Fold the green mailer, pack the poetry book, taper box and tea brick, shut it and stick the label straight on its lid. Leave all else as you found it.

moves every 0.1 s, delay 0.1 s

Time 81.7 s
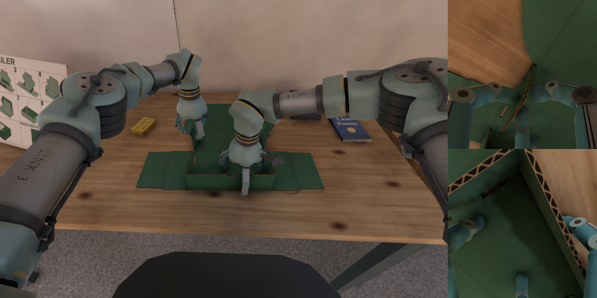C545 R514627350500600501413500450111t500437646i552530647m440533645e572542321 L474619389500600499550500586017t500519633i514492633m487492633e445550326 E502545

Lt500495499i495503499m505503499
Lt500495499i495503499m505503499
Lt500495499i500500499m501500499
Lt500496500
Lt500495500i500500499
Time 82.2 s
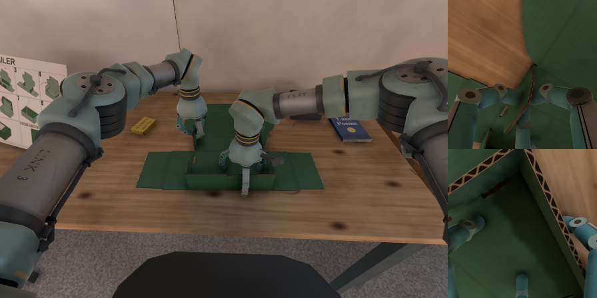C545 R514627350500600501413500450111t500437646i552530647m440533645e572542321 L474619389500600499550500586005t500512632i509495634m491496633e445550326 E502545

Lt500495500
Lt500495500
Lt500499498i496502497m502501498
Lt500497496i493504495m506504496
Lt500495494i489506492m508505494
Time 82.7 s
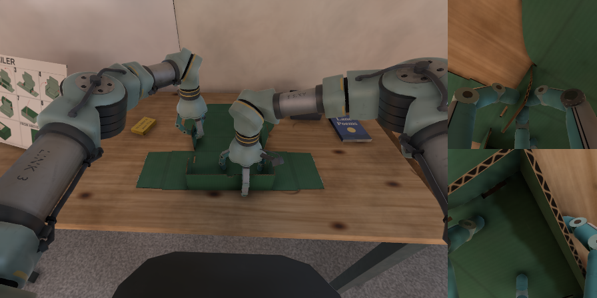C545 R514627350500600501413500450111t500437646i552530647m440534645e572542321 L474619389500600500550500586004t500507633i511494634m492495632e445550326 E502545

hold
Lt500494496m507504495
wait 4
L499498500
hold
hold
